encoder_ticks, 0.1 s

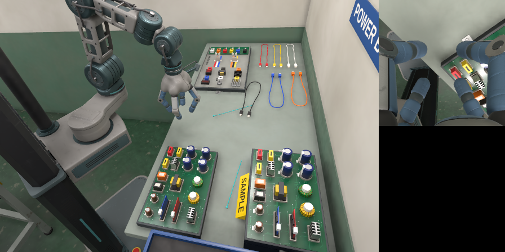R joints -21 90 2 120 0 58 75, 328 -226 970, 0 0 -100, -80 -60 0, 60, tips 0 -40 157, 39 0 157, 0 39 158, -39 0 157. Torso joints 583. Base. Camera -103 -795 1531, 46 57 -68, 70 -70 -12
1804,3066,2075,3413,2053,2704,2899,60,0,-40,157,39,0,157,0,39,158,-39,0,157,583,0,0,2048

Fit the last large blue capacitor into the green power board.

done
